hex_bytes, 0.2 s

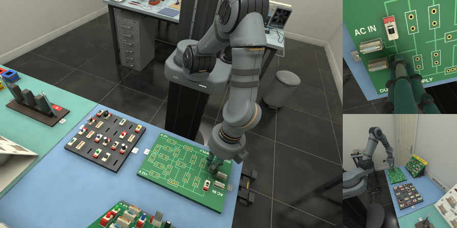R 210 632 330, 0 100 0, -99 0 -12, 19. Base. Camera 1466, 7 73 68, 100 -9 0

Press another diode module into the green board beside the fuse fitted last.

8008007F37FE8067F2FFE800800800
